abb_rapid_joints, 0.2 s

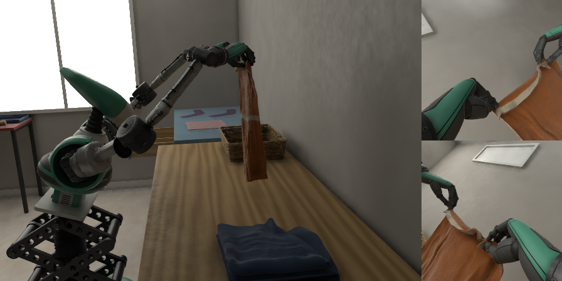R joints 135 33 -65 55 108 -48 -15, 713 -131 1307, 59 50 -63, 47 42 78, 0, tips 21 47 121, 23 65 127, 4 59 126, -12 53 122, -27 56 109. L joints 149 35 -90 66 98 -36 13, 713 103 1311, 69 -37 -62, -54 30 -78, 0, tips 12 -49 123, 22 -48 125, 3 -53 127, -13 -47 122, -28 -49 109. Torso joints 102. Base. Camera 475 -1582 1393, 7 97 -24, 100 -8 -4
T_ROB_R: MoveAbsJ [135.2,33.1,-65.4,54.7,107.8,-48.2,-15.4], vmax, fine, tool0;
T_ROB_R: g_MoveTo 0.4;
T_ROB_R: Set_thumb [21.1,46.7,120.8];
T_ROB_R: Set_index [23.1,65.2,126.8];
T_ROB_R: Set_middle [4.0,59.1,125.7];
T_ROB_R: Set_ring [-12.4,53.4,121.9];
T_ROB_R: Set_little [-27.4,55.6,109.3];
T_ROB_L: MoveAbsJ [149.2,34.9,-90.5,65.8,97.6,-35.5,12.8], vmax, fine, tool0;
T_ROB_L: g_MoveTo 0.0;
T_ROB_L: Set_thumb [12.3,-49.3,122.8];
T_ROB_L: Set_index [21.6,-47.7,124.8];
T_ROB_L: Set_middle [2.7,-52.8,126.8];
T_ROB_L: Set_ring [-12.6,-46.8,121.8];
T_ROB_L: Set_little [-27.7,-49.0,109.3];
Set_torso [102.5];
Set_base [0.0,0.0,0.0];

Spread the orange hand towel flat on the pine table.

T_ROB_R: MoveAbsJ [135.2,33.2,-65.4,54.8,107.8,-48.2,-15.4], vmax, fine, tool0;
T_ROB_R: g_MoveTo 0.0;
T_ROB_R: Set_thumb [19.2,68.7,108.9];
T_ROB_R: Set_index [20.4,42.4,118.0];
T_ROB_R: Set_middle [4.4,50.4,121.1];
T_ROB_R: Set_ring [-12.4,54.2,121.9];
T_ROB_L: MoveAbsJ [149.2,34.9,-90.5,65.9,97.6,-35.5,12.8], vmax, fine, tool0;
T_ROB_L: Set_thumb [19.3,-77.4,107.4];
T_ROB_L: Set_index [18.6,-30.5,116.4];
T_ROB_L: Set_middle [4.7,-41.1,119.9];
T_ROB_L: Set_ring [-12.6,-47.5,121.8];
Set_base [0.0,-0.1,0.0];
